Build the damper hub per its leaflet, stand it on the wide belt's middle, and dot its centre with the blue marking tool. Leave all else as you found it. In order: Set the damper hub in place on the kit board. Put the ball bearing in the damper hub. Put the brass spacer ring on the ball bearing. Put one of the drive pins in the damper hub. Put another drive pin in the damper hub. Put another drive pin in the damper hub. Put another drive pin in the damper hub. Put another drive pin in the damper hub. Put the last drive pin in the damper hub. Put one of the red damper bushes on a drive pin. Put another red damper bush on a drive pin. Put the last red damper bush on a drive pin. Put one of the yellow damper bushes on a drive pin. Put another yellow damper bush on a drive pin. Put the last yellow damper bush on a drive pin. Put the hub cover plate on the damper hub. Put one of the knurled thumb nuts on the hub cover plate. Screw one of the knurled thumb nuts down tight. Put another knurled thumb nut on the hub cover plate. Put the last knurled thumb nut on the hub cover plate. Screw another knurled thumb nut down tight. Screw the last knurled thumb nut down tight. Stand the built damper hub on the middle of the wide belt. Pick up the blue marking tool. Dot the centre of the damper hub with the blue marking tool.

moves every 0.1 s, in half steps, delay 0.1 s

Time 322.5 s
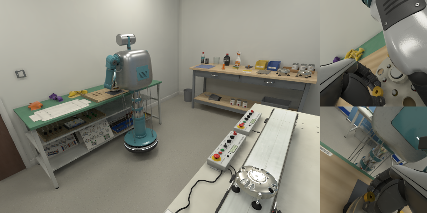C524 R352656813500600499560499420021t515527625i524563625m506563626e401589839 L333656793500600501596500471020t515475625i525441626m507439626e346630715

R500502500503584499500t500506499i499499500m500498499 L503502499497586501500t501487497i499504498m499504497
R501502503500608500500t501510498i499498499m500495498 L503502499498610499500t500485496i498507498m499505497e413468425
R499500502500614500500t501514497i499496498m500493498 L502500501500614500500t500487497m500506498
R499500502500612500500t502512497i499495498e595506550 L500500500500612500500i498508498
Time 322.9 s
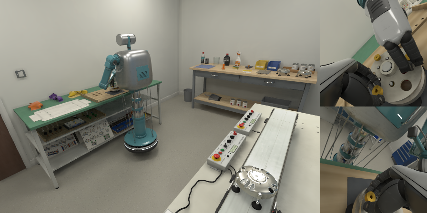C524 R352656813500600500504500400019t514529624i524563625m507563625e412591847 L333656793500600500562500422018t516472624i524439626m506439625e336626705

R502500501499608502500i499494498m499493497 L501500498500608500500t499488497
R502500501499602502500 L499500497499602497500
R503500499497598501500e567520510 L499500497499598497500
R502500496497596501500e567560485 L498500499499598497500
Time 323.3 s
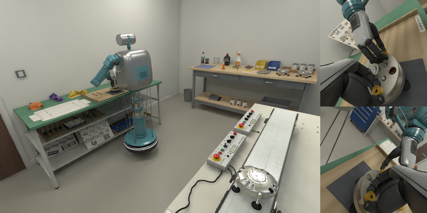C524 R352656813501600501434501425018t515530624i524563625m506563625e430591855 L334656793500600499490499400018t515472624i524439626m506439626e319615698

R502500496499598502500e562592456 L498500499500600500500
R501500498502604501500e544594442 L496500498500602500500
R500500500502610501500 L496500498500608500500
R500500500501614503500 L496500498498614499500
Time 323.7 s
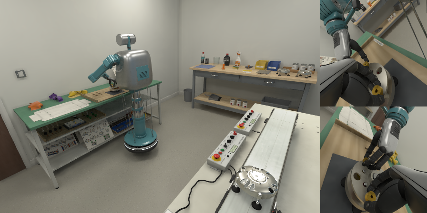C524 R352656813501600500401501489018t514530624i524563625m506563625e441607848 L334656792499600500426499433018t515471624i524439626m506439626e311605706

R500500500501616503500 L496500500498616499500
R500500500502616501500t502507498i499496499m500495498 L496500500500614500500t499492498i499506498m500505498
R500498500502616501500t500502500i500499500m500499500 L497500501500614500500t500498500i500502500m500501500
R500498500502606501500t500499500i500501500m500501500e437530414 L497500501500604500500t500501500i500499500m500499500
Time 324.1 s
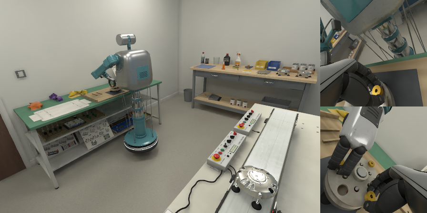C524 R352656813500600500425501566018t514530624i524563625m506563625e437621831 L334656792500600500401500510018t515471624i524439626m506438626e313600727

R500498500502564501500t500499500i500501500m500502500 L497500501498564499500t500501500i500499500m500499500
R500500500502524501500t500498500i500502500m500502500 L497500501t500502500i499499500m500498500
Rt500498500i500502500m500503500 L497498501499504502500t500503500i499498500m500498500
Rt500495500i500505500m500506500 Lt500506500i499493499m500493499
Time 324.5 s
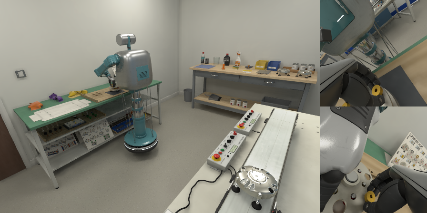C524 R352656813500600500457500590023t514527624i524565625m506565625e428625820 L333656792500600499412500547023t515473624i524436627m506436626e318596739

R498498499t501496500 L500500500i500491498m500492499
Lt500501500i500494499m500494499
Li500499500m500499500
R500500500500478500500i499501500 L500500500500480500500
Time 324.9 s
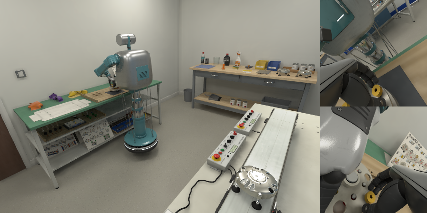C524 R352656813500600500457500590031t514524624i524569625m506570625e428625820 L333656792499600500412500547035t515477624i523428625m506428625e318596739

R500502500500434500500 L500500500500436500500
R499502502500402500500 L500500500500402500500m500501500
R500500500500390500500e559452594 L500500500501388498500
R501498498498386499500 L500500500503386499500
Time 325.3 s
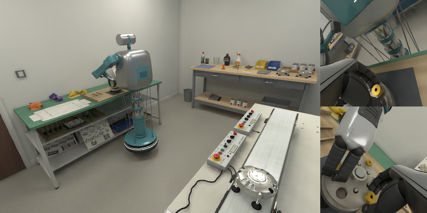C524 R352656813500600501418500557032t515523624i523570625m506571625e435622829 L333656792499600499400499498032t515477624i523429626m506429625e314599729

R502498501498386499500 L500500500503386499500
R502500501497388501500 L500500500501390498500e491516405
R502500501497394501500 L501498498501396498500
R499498502497400501500 L503498499503400499500e522534437
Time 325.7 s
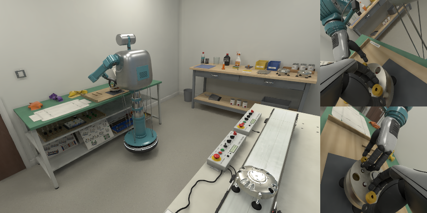C524 R352656813501600501403501477032t515523624i523570625m506571625e442609847 L333656792499600499434499425032t515477624i523429626m506430625e311605708

R498498504497404501500 L502500501503404499500e543552453
R498498504498406499500 L502500501503404499500
R497498501498402499500 L500500500500400500500
R498498499498394499500t501501500i500499500m501499500 L499500502500394500500t500499500i500502500m500501500
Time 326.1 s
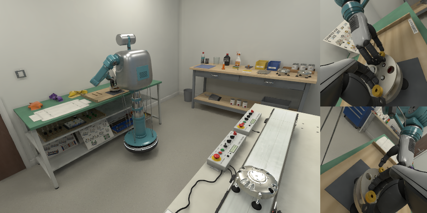C524 R352656813500600501441501419032t515523624i523570625m506570625e434598853 L334656792501600500499500400032t515477624i523429626m506430625e318613698

R498498499498388499500t501505500i500495500m500495500 L499500502499388502500t500495500i500505500m500505500
R498498499498386499500m500495500 L500500500499386502500i500505500m500505500
R498500499500386500500t500504500i500495500m500495500e397472448 L502500501499386502500t500495500i500506500m500505500
R500500500502388501500t500504500i500495500m500495500 L502500501499386502500t500501500i500506500m500505500
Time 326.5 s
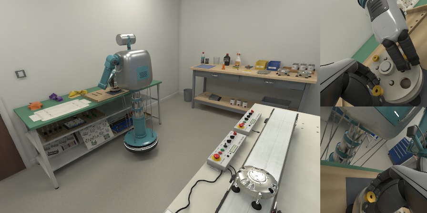C524 R352656813500600499519499402024t516527624i523566626m506566625e415595846 L333656792501600500573499431024t515473625i523434626m506434625e334626704

R500498500501420498500t500499500i500495500m500495500 L503498499499418502500i500506500m500505500
R500500500501466498500i500499500m500495500 Lt501500500i500506500m500505500
R500502500503524499500t500505499i500498499m500499499 L502502501497526501500t501496499i500502499m500501499
R501502503503576499500t500510498i500496498m500498498 L502502501497578501500t501492498i500503498m500502498e439486445
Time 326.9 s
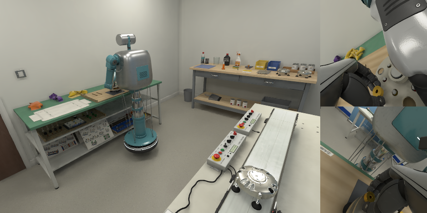C524 R352656813500600499559499419021t516527624i524563626m506562626e401591837 L333656792501600501595500469021t515474625i524439626m507439626e348630715

R501502503503606499500t501513497i499494498m500496497 L503502499499606502500t501488497i499505498m500504498
R502500501500614500500m500495498e601520558 L501500498500614500500t500488497i499506498m500505498
R502500501500616500500i499494498m500494498 L500500500501614498500i499507498
R502500501497616501500t503511497 L500500500501614498500
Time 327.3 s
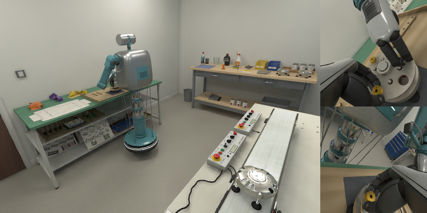C524 R352656813500600501488501401018t514530624i524563625m506562625e417595847 L333656792500600499547500412018t516472624i524439626m507439625e332625702

R503500499497614501500e595530516 L501500498501614498500
R501500498497614501500e587562485 L499500497498614499500
R501500498499614502500e577588453 L498500499498612499500
R503500499499616502500e556586437 L498500499501612498500
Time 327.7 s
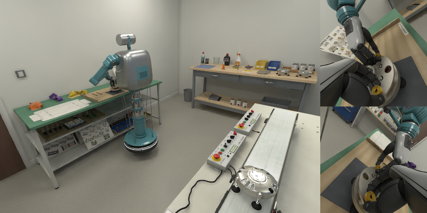C524 R352656813501600500418501442018t514529624i524562625m507562625e436603850 L334656792499600499467499406018t516471624i524439625m507438625e316611699

R501500498500616500500 L496500498501614498500
R501500498502616501500 L496500500501614498500
R501500498501616503500 L497498501498614499500
R501500498501616503500t503510498 L497498501500616500500t499492498i498507498
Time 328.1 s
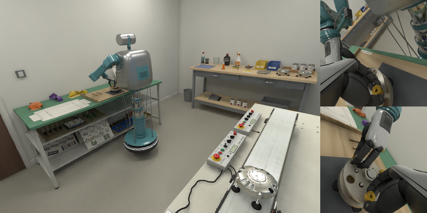C524 R352656813501600500402501522018t515530624i524563625m507562625e443619836 L334656792500600500408500461018t516471624i525439626m507438625e311603713

R498498499502616501500t501504499i499497499m500498499 L497500501500616500500t499496499i499503499m500502499
R498500499502614501500t499500500i500501500m500501500 L497498501499612502500t500501500i501500500m500499500
R499498497502582501500t500499500 L497498501499580502500i500499500
R501498498502538501500t500499500i500502500m500502500 L497498501497536501500t500502500i500499500m500499500
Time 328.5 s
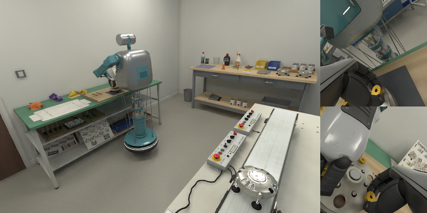C524 R352656813500600500448500586020t514528624i524563625m507563625e433629815 L334656792500600501408500539020t516472624i525437626m507437625e316597735

Rt501498500i500502500m500502500 L500498500497510501500t500502500i500498500m500498500
Rt500496500i500504500m500504500 L500500500t500504500i500497500m500497500
Rt501496500i500505500m500506500 Lt500504500i499493499m500494499
Li499495499
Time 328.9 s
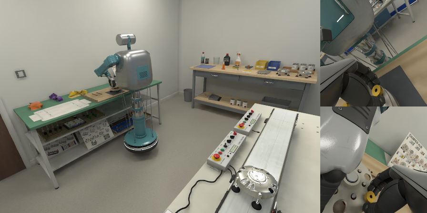C524 R352656813500600500456500590027t514525624i524567625m507567625e430629811 L333656792500600499412500547026t516475624i525434626m507434625e318596740

L500500500500498500500m500497500
R500500500500468500500e520494535 L502500501502466501500t499500500i500499500
R499500502500422500500 L500500500502422501500
R499500502500394500500 L498500499500396500500
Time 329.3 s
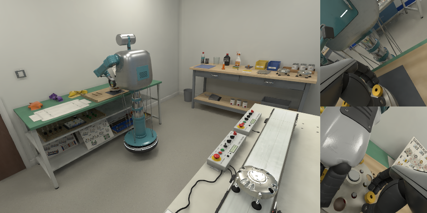C524 R352656813500600501442500581032t515524624i524570625m507571625e432629814 L333656793499600500405499531032t515477624i524430625m507429625e317597737

R501500498498386499500 L500500500501388498500
R501500498498386499500e543444599 L500500500501386498500e480526392
R500498500497386501500 L498500499501386498500
R501498503497388501500 L500500500501388498500
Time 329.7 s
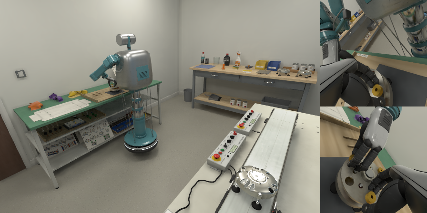C524 R352656813501600501401501512032t515524624i524570625m507571625e442621833 L333656792499600499412499452032t515476624i524430625m507429625e312603717

R501498503497390501500 L503500499503390499500
R499498502497392501500 L503498499503392499500
R499498502497392501500 L500498500503392499500
R497498501497390501500 L500500500502392501500
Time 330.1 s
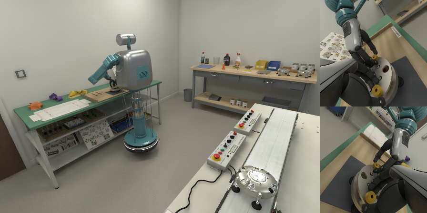C524 R352656813500600501423501437032t515524624i524570625m507570625e439608847 L334656792500600499474499403032t515476624i524430625m507429625e313608700

R497498501497388501500 L502500501502388501500
R498498499498388499500t500505500i500496500m500495500 L499500502502386501500t500496500i500504500m500505500
R498498499498386499500 L499498502499386502500
R498498499500386500500t500505500i499496500m500495500 L500498500499386502500i500504500m500505500
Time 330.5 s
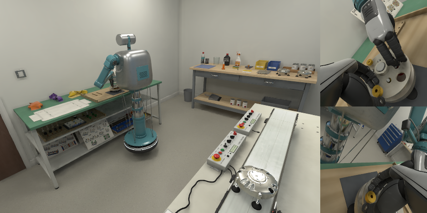C524 R352656813499600500494500400027t515526624i524568625m507568625e422601846 L333656792501600500553499416028t515474624i524432625m507432625e326621700

R501498498501386498500t500504500i499496500m500495500 L500500500499386502500t500502500i500504500m500505500
R501498498501412498500t500499500i500496500m500495500 L501500498499410502500i500504500m500505500
R498498499501456498500i500496500m500495500 L503500499498456504500i500504500m500505500
R500500500501512498500i500496500m499500500 L502502501496514503500i500505500m500505500
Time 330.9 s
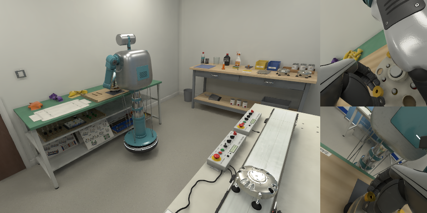C524 R352656813500600499560499420021t516527625i524563625m507563626e403595836 L333656792501600501596499470023t515475624i524437625m507438625e344629714

R500500500503568499500t500504499i499500500m500499499 L502500501497568501500i500504500m500500499e444486452
R499500502502602501500t500509498i499498499m500496498 L502500501500602500500i500505500m500499499
R499500502500612500500t501513497i499496498m500494497 L503500499500612500500t500497500i499501499m499503499
R502500501497614501500i499494498e605526542 L503500499501614498500t501493499i499503499m499506499
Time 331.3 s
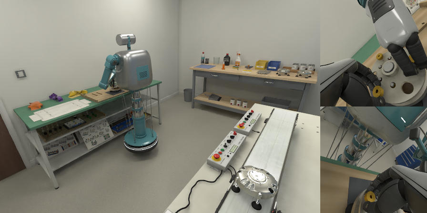C524 R352656813500600501513501401019t515529624i523563625m507563625e412599841 L333656793500600500568500427022t515476624i525439626m507438625e336626707

R502500501499616502500m499493498 L503500499499614497500t501489498i498505498m499507498
R502498501499614502500 L503500499499612497500t501490498i499506498
R500498500497610501500e581530505 L501500498501610498500
R501500498497608501500e568548479 L501500498501608498500t500492498m500506498
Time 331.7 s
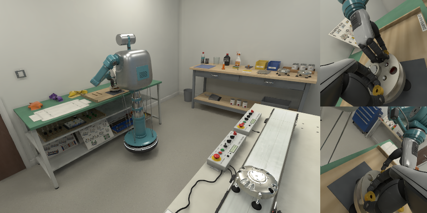C524 R352656813500600501435501424018t514530624i523563625m506562626e433604848 L333656793499600499492499400018t516472624i524439626m506440625e318614698

R501500498499608502500 L499500497499608497500
R501500498502610501500 L499500497498608499500
R501500498502612501500 L499500497498612499500i499507498
R500500500499614502500 L499500497498614499500
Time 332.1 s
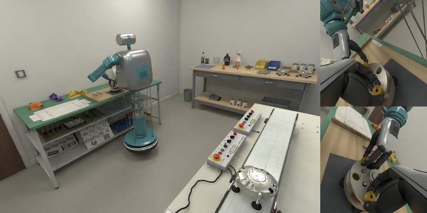C524 R352656813501600500400501493018t514530624i523563625m506562626e443614842 L333656793499600500423499436017t516471624i524438626m506440625e310604707

R500498500499616502500 L498500499498614499500
R500498500502616501500t501506499i500497499m500496499 L498500499500614500500t500496499i499504499m500504498
R498500499503616499500t500501500i500499500m500499500 L496500498499614502500t500499500i500501500m500501500
R501498498503598499500t500499500i500501500m500501500 L496498498497596501500t500501500i500499500m500499500
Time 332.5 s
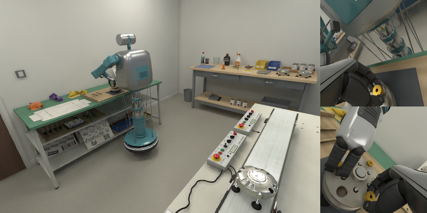C524 R352656813500600499428500570018t515529624i524563625m506562626e438627823 L334656793500600501401500515018t516472624i524438626m506440625e313599728

R501498498503554499500i500502500m500502500 L496498498497554501500t500502500i500499500m500499500
Rt500499500i500502500m500503500 Lt500502500i500498500m500498500
Rt500498500i500503500m500503500 Lt500503500i500498500m500498500
R498500499500500500500t501495500i500505500m500507500 L498500499499500502500t500505500i499493499m500492499
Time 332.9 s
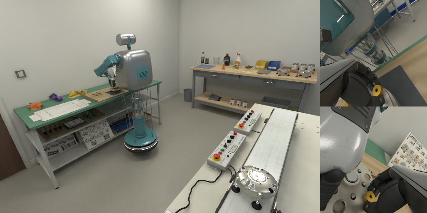C524 R352656813500600500456500590023t514527624i524565625m506565626e430629811 L333656792500600500412500547023t515474624i525435626m506436626e317595739

Rt501496500 Lt500503500i499494499m501491498
R500500500 Li499496500m501493499
L502500501i500499500m501498500
L502502501t500500501m500501501
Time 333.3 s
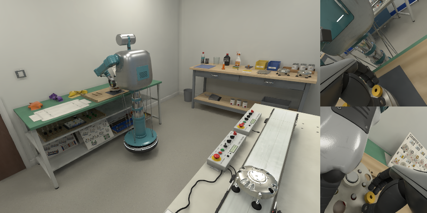C524 R352656813500600500456500590032t515523624i524570625m506571626e430629811 L333656792500600500412500547034t515477624i524429625m506428625e317595739

R498502499500484500500 L500502500500482500500
R497502501500440500500 L500502500500440500500
R500500500500404500500e558478587 L500502500500404500500m500501500e466524414
R503500499500390500500 L500500500500390500500
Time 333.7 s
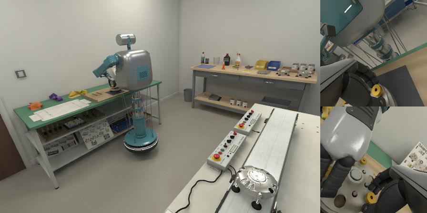C524 R352656813500600500432500574032t515523624i524570625m506571626e434629815 L333656792499600500402499520033t515477625i524429625m506429626e315597735

R502500501498386499500 L500500500501386498500
R500500500497386501500 L500500500503386499500
R500498500497386501500 L500500500503386499500
R499498502497390501500 L500498500501390498500e508526416
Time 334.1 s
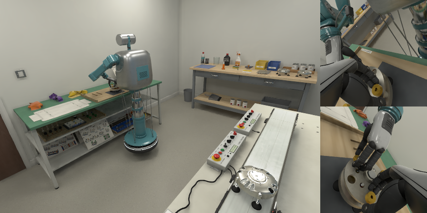C524 R352657813501600501400501499032t515523624i524570625m506571626e443620835 L333656792499600499419498441033t515477625i524429625m506430625e310603713

R499498502497392501500 L502498501501392498500e527540433
R499498502497392501500 L502498501503392499500
R499500502498392499500m501501500 L500500500502392501500
R497498501498390499500 L499500502502390501500
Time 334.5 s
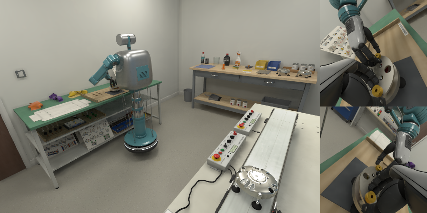C524 R352656813500600501431501428032t515523624i524570625m506570626e438607847 L333656792501600499486499401032t515477625i524429625m506430625e315610699

R498498499498386499500t500504500i500497500m500496500 L499500502502388501500t500496500i500503500m500504500
R499498497498386499500t500505500i500495500m500494500 L500500500501386503500t500494500i500505500m500505500
R498498499498386499500t500505500 L500500500499386502500t500494500m500505500
R498498499500386500500t500504500i500495500m500494500 L502500501499386502500t500494500i500505500m500505500
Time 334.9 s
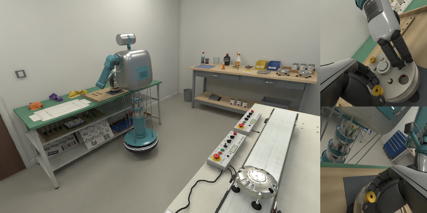C524 R352656813500600500506500400024t515527624i524566625m506566626e419601845 L333656792501600500564499423025t515473625i524433625m506434625e330623702

R498498499501396498500t500504500i500495500m500494500 L502500501499396502500t500500499i500505500m500505500
R500498500501438498500t500499500i500495500m500494500 L504498502499436502500t501500499i500505500m500505500
R500498500501488498500t500503499i499499499m500499499 L502498501499488502500i500505500m500506500
R502500501503548499500t500508498i499497499m500498498 L502500501499548502500t501498500i500501500m500501499e459492467
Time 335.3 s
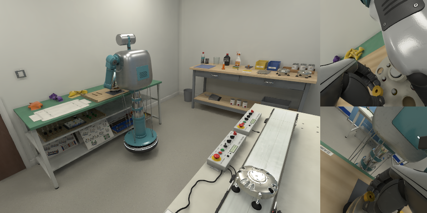C524 R352656813500600499560499420020t515528625i524563626m506561626e402595835 L333656792501600501596499471021t514474624i524438626m506438626e346629715

R501500503503592499500t501513496i499495498m500496497 L502500501499592502500t501493499i499501499m500502498
R502500501500610500500t502512497e595532550 L502500501499610502500t501488497i499503498m500504497
R502500501498614499500t503512497i499494498m500494498 L502500501500614500500t500486496i499505498m500506497
R502500501497616501500 L500500500499614497500t500488497m500506498
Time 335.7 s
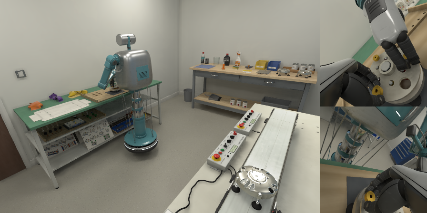C524 R352656813500600501500501400018t514530624i524563625m506562625e415600843 L333656793499600500558500419018t516472624i524438625m507439625e334625705

R502500501499614502500 L500500500499614497500i499506499
R503498499499612502500 L500500500501612498500t499489497
R501498498497610501500e574538489 L498500499501608498500
R501500498497610501500 L498500499501606498500
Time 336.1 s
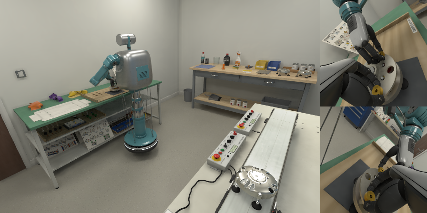C524 R352656813500600501427501432018t515530624i524563625m507562626e435606848 L334656793500600499479499402018t515471624i524438626m507439625e317612698

R501500498499610502500e541560452 L498500499500608500500
R500500496499612502500 L498500499498610499500
R499498497499614502500 L498500499498614499500
R499498497500614500500 L497500501500614500500
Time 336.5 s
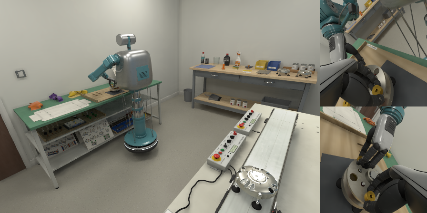C524 R352656813501600500400501506018t514530624i524563625m507562626e444617839 L334656792500600499416499446018t515471624i524438626m507439626e310603710

R499498497502616501500t502509498i499495499m499495498 L497498501500614500500t499492498i499505498m499505498
R496498498502616501500t501503499i500498499m500498499 L497498501498614499500t500497499i500502499m500502499
R496498498502610501500t500499500i500501500m500501500 L497498501497610501500t500501500i500499500m500499500
R499498497502574501500i500502500e453508439 L497498501499574502500
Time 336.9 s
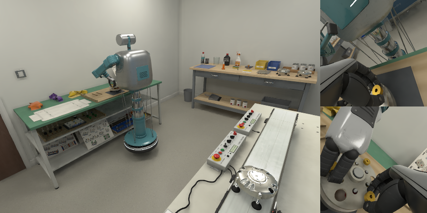C524 R352656813501600500437501578019t514529624i524563625m506562625e436629818 L334656792501600500403500526019t516471624i524437626m507438626e314598731

Rt501499500i500503500m500502500 L498498499499530502500t500502500i500499500m500499500
Rt501498500i500503500m500502500 Lt500503500i500499500m500498500
R498500499500502500500t500495500i500505500m500506500 Lt500506500i499495499m500494499
Rt500496500m500507499 Lt500504500i499494499m500492499
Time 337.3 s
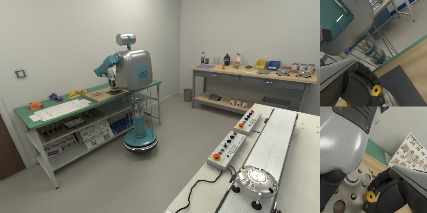C524 R352656813500600500456500590024t515527624i524567625m506565626e430630811 L333656792500600500412500547024t516474624i524435626m507435626e317595739

Rm500505499 Lt500502500m500494499
R500500500500494500500t501499500m500502500 L500500500500496500500i500498500m500498500
R500500500500458500500 L500502500500458500500m500501500
R499500502500414500500 L500502500500414500500
